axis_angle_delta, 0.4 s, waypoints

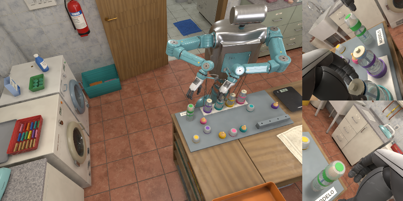R 466 -386 1069, 0 0 -100, 54 -84 0, 48, tips 15 15 124, 21 78 126, 4 78 126. L 439 -183 999, 0 0 -100, -68 73 1, 33, tips 15 -22 124, 22 -69 125, 4 -70 125. Base. Camera 1315 -613 2063, -64 -5 -76, 3 100 -9

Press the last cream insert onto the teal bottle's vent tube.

right position: 0.0 0.1 -0.1; gripper: 4.7; thumb: 0.0 0.1 0.0; index: 0.0 0.0 0.0; middle: 0.0 0.0 0.0
left position: 0.0 0.0 0.6; gripper: 4.2; thumb: 0.0 0.5 0.0; index: 0.0 -0.7 0.0; middle: 0.0 -0.7 0.0
